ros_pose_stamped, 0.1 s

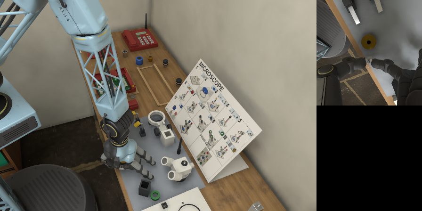R 328 -362 24, 0 1 -100, 64 -77 0, 10, tips 0 -19 158, 30 116 164, 0 14 160, -30 115 165. Base. Camera 21 -802 933, 51 46 -72, 70 -71 5
pose: {position: {x: 0.3283, y: -0.3624, z: 0.0241}, orientation: {x: -0.941, y: -0.339, z: -0.003, w: 0.002}}
gripper: {position: 0.0096}
thumb: {thumb_x: 0.0000, thumb_y: -0.0187, thumb_z: 0.1581}
index: {index_x: 0.0303, index_y: 0.1163, index_z: 0.1639}
middle: {middle_x: 0.0000, middle_y: 0.0143, middle_z: 0.1599}
ring: {ring_x: -0.0303, ring_y: 0.1149, ring_z: 0.1652}
base: {forward: 0.0000, left: 0.0000, turn_left: 0.000}

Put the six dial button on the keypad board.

pose: {position: {x: 0.3290, y: -0.3609, z: 0.0718}, orientation: {x: -0.940, y: -0.341, z: -0.003, w: 0.002}}
gripper: {position: 0.0000}
thumb: {thumb_x: 0.0000, thumb_y: -0.0176, thumb_z: 0.1578}
index: {index_x: 0.0303, index_y: 0.1126, index_z: 0.1659}
middle: {middle_x: 0.0000, middle_y: 0.0112, middle_z: 0.1589}
ring: {ring_x: -0.0303, ring_y: 0.1171, ring_z: 0.1631}
